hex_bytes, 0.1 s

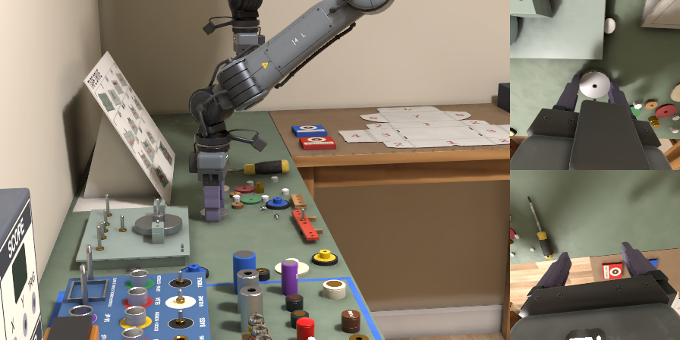R -28 347 2019, -1 100 -3, -14 2 99, 94. L -86 513 1535, 0 100 0, 8 0 100, 55. Base. Camera 526, 0 27 96, 100 2 0

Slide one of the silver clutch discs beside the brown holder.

800800800800800800000800800800800800800500800800800
